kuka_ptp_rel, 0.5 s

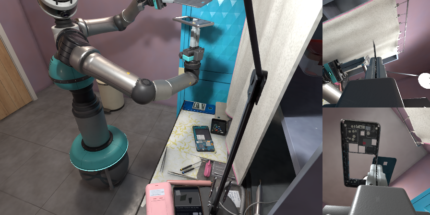R joints 57 52 -67 78 72 98 73, 447 -313 1101, 0 -1 100, 99 11 1, 1. L joints 86 19 -56 98 83 -30 80, 442 -183 1165, 27 -96 5, -28 -3 96, 1. Torso joints 75. Camera 19 -903 1246, 35 72 -60, 90 -44 -1

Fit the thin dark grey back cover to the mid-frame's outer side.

R: GRIP(0.0)
L: PTP_REL {A1 -5.97, A2 -2.20, A3 0.06, A4 5.76, A5 -7.14, A6 1.53, A7 19.02}
L: GRIP(0.3)
